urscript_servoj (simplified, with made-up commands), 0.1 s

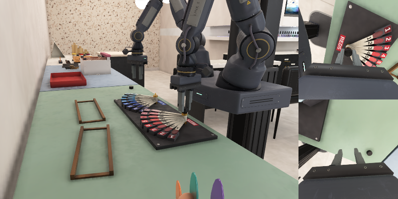R joints 46 16 9 125 -36 32 -38, 292 -395 97, 0 1 -100, 51 -86 -1, 37. L joints -32 36 -19 138 -32 16 152, 288 135 74, 0 0 -100, 96 27 0, 24. Torso joints 533. Base. Camera 701 832 330, -35 -90 -27, -93 36 1
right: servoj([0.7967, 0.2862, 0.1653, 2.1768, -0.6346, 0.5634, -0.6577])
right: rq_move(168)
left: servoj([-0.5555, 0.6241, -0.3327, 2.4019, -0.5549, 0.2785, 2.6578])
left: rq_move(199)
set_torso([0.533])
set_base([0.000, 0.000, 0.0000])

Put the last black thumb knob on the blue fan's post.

right: servoj([0.9366, 0.3369, 0.1864, 2.0546, -0.5785, 0.5854, -0.9598])
left: servoj([-0.5518, 0.6254, -0.3275, 2.4009, -0.5524, 0.2786, 2.6557])
left: rq_move(255)
set_base([0.000, 0.000, -0.0001])
